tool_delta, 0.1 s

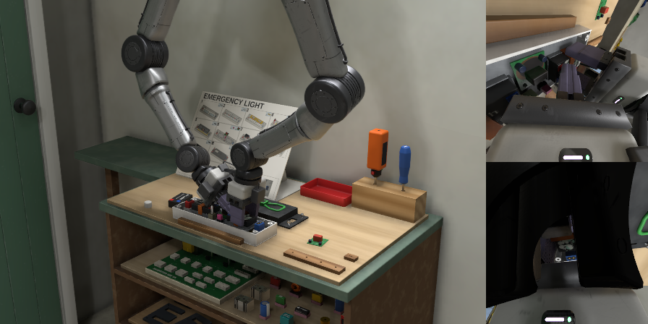R -6 676 1534, -9 99 8, 63 0 78, 46. L -35 662 1557, 62 61 -50, 47 -80 -39, 0. Base. Camera 737, 0 33 95, 100 1 0

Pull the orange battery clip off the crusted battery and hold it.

R500500492500500500490 L500493504502500500500 B500500500
